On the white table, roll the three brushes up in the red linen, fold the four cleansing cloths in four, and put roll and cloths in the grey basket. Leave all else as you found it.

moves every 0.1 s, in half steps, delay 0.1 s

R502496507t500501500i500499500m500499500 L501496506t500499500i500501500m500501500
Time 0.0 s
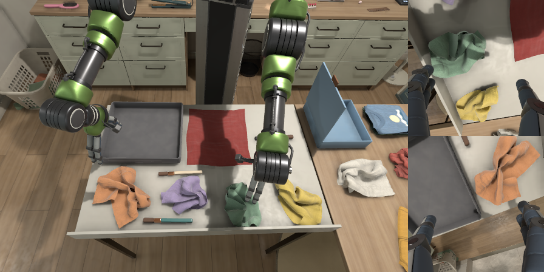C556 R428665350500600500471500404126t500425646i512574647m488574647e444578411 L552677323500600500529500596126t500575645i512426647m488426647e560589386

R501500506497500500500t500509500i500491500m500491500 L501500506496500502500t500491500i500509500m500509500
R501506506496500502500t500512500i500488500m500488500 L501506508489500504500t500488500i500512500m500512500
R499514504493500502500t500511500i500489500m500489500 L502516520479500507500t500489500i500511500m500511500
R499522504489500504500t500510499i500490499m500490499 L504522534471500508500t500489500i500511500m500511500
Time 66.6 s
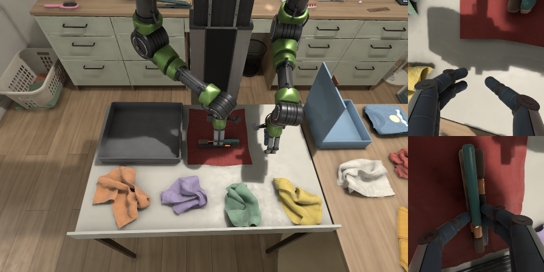C556 R524706379501597476502476403018t500482645i512517647m488518647e460622427 L575699367500597477497523597027t500523645i512479647m488479647e583619446

Ri500502500
Rt500499500m500501500
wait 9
R499488502500498500500 L491500498t500499500i500502500m500502500
R496476502 L484502495t500495499i500505499m500505499
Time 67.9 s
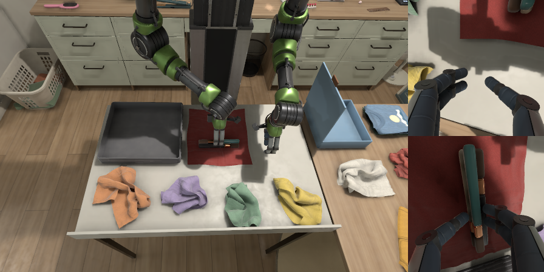C556 R524706379501597476502476403022t500480646i512519647m488519647e460622427 L575699367500597477497523597027t500523645i512479647m488479647e583619446

R487466497502498501500 L473504489503500500500t500498499i500502499m500502499
R475462490 L467506487t500494498i500505498m500505498
R461470479 L463506486t500500501i500499501m500499501
R448480472502500501500 L461506485503500500500i500499501
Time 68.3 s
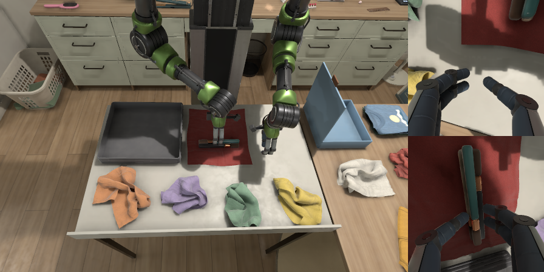C556 R522701378501597476503476403022t500480646i512519647m488519647e459621430 L571700365501598479497521598018t500519644i512483645m488483646e584620442

R443490465 L458506485504500501500m500498501
R442494464502500501500 L458508485507500501500
R444498461502500501500 L458508485
R444500458504500501500 L459508488506500499500
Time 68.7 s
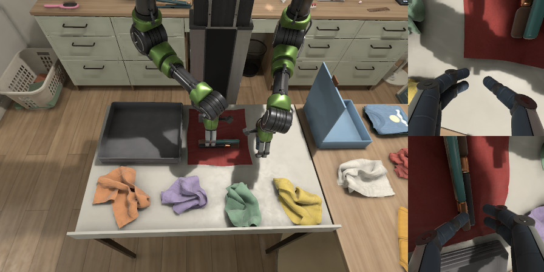C556 R514699373501597477503477403022t500480646i512519647m488519647e459621432 L565701363501598481497519598022t500520646i512481647m488481647e585621438

R448504453504500501500 L459508488504500501500
R452508451507500501500 L459508488507500501500
R456514450509500502500 L459510488509500502500
R460520450513500503500 L463516489512500502500
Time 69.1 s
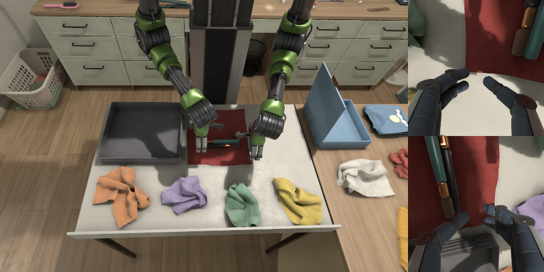C556 R506699366501598480503480402022t500480646i512519647m488519647e463621432 L558702361501599484497516599022t500520646i512481647m488481647e584622432

R468532460519500502500 L475522490516500502500
R482538471522500502500 L485524493517500501500
R492538484522500502500 L495522496517500501500
R498530493517500501500 L498516499513500500500
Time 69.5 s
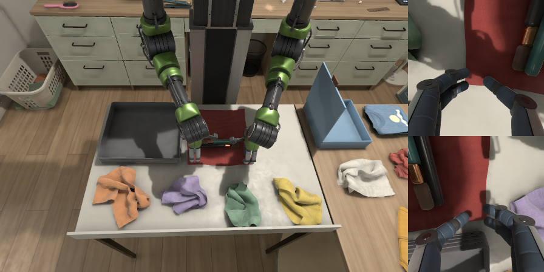C556 R500705359500600491504491400022t500480646i512519647m488519647e470623421 L553706359500600493497507600022t500520646i512481647m488481647e581623422

R500518500512500502500 L500510500
hold
hold
hold
